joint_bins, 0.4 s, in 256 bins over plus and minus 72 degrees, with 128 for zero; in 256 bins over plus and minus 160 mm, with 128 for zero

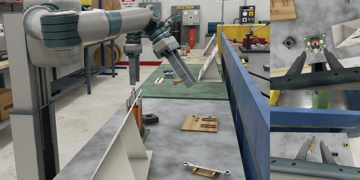R joints 86 60 -83 121 -124 83 73, 654 -343 332, 57 -10 -82, -18 -98 0, 38. L joints 81 13 -83 126 -95 98 109, 401 -24 266, 0 -2 -100, -4 -100 2, 68. Torso joints 825. Base. Camera 676 -1420 561, -19 95 -23, 98 19 -3

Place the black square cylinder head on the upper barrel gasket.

128 128 128 128 128 128 128 76 127 142 127 123 125 126 86 150 128 128 128 128
